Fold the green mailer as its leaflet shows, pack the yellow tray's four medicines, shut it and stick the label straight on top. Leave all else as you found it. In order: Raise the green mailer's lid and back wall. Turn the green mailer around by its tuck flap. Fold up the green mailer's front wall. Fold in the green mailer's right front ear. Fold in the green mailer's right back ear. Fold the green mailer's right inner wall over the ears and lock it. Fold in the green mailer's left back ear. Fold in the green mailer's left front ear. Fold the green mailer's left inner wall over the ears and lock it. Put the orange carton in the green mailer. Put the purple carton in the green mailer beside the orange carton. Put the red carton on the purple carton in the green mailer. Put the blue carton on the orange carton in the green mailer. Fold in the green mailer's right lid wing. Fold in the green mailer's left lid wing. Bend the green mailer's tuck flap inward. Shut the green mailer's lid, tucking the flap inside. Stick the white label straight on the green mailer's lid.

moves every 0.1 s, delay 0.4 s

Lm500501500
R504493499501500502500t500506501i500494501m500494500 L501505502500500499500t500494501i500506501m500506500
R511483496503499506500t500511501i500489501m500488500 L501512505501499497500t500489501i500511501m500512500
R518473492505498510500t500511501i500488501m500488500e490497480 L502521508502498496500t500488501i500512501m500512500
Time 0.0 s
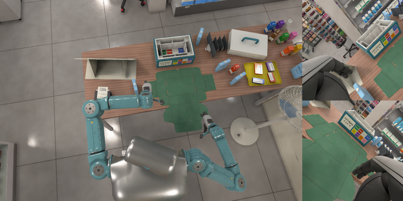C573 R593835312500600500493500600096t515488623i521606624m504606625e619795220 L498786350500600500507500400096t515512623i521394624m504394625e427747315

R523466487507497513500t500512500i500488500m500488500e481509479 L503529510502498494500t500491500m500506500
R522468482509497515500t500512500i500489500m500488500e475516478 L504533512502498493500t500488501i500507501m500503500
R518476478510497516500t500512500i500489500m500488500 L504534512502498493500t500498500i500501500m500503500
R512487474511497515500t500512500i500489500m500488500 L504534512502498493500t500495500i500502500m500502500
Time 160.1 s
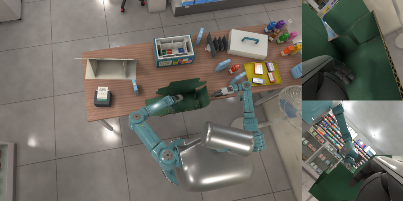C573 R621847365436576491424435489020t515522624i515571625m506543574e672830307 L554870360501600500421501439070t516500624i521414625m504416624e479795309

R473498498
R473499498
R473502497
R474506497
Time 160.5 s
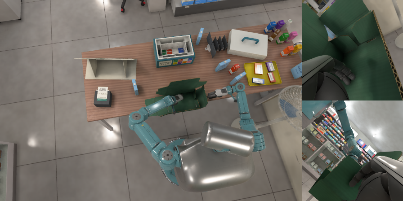C573 R611851363436577491424436488020t515522624i515571625m506543574e667833305 L554870360501600500421501439070t516500624i521414625m504416624e479795309

R476509498500499499500
R479510498500499496500
R484509499501500492500
R489508499502501488500
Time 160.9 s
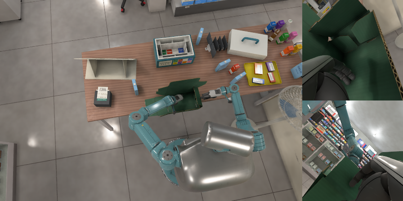C573 R599850362436577491424436488020t515522624i515571625m506543574e662835304 L554870360501600500421501439070t516500624i521414625m504416624e479795309

R492506500502501485500
R494505500502500483500
R495505501503500482500i500500501
R495505501503500482500
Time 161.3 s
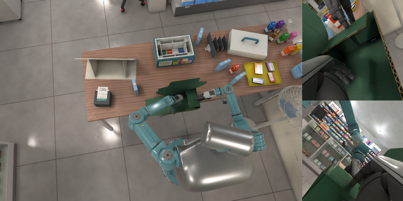C573 R592854360443581492419442487020t515522624i515572625m506543574e658836305 L554870360501600500421501439070t516500624i521414625m504416624e479795309

R496505501502500484500e495497509
R497505501501500488500e495498507
hold
R500503502500500498500
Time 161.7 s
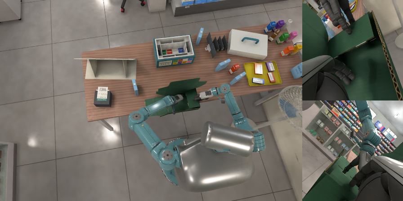C573 R590855360464593496408464486020t515522624i515571625m506543574e659835307 L554870360501600501421501439070t516500624i521414625m504416624e479795309

hold
hold
Ri499501500
R500503501500500498500t500505500i500498500
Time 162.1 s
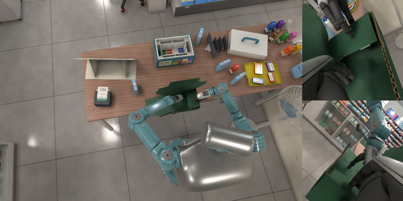C573 R590856360477597497404477486020t515522624i515571626m506543574e658834310 L554870360501600500421501439070t516500624i521414625m504416624e479795309

R500503502500500495500
R501503502501500491500t499500500
R501503502501500488500t500505499i501492498m500500499
R502503502501500487500m500500498
R502504502502500486500t501506499i501491498m500500497
